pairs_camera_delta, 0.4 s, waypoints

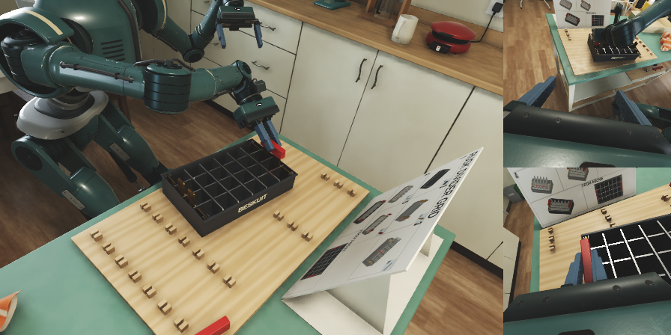R 56 -59 911, 45 89 -8, -76 34 -56, 15. L -30 -390 1104, 21 95 -22, -94 13 -33, 110. Base. Camera 633, 12 -76 -63

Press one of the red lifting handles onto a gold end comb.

R: position x=-1 y=+8 z=+7 rotation rx=+0.0 ry=+0.0 rz=-0.1 grip=-15 | L: position x=+0 y=+0 z=+0 | base forward=+0 left=+0 turn_left=+0.0
